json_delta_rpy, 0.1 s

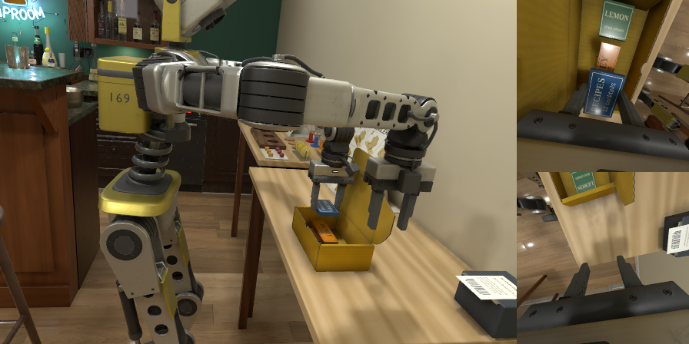R 498 -314 196, 0 0 -100, 99 11 0, 50. L 455 -30 100, 0 0 -100, -99 -10 0, 54. Base. Camera 200 -930 480, 7 95 -32, 99 -4 11

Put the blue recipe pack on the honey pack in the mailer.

{"left": {"position": {"x": 0.9, "y": -6.1, "z": 0.5}, "grip": 0.40}}
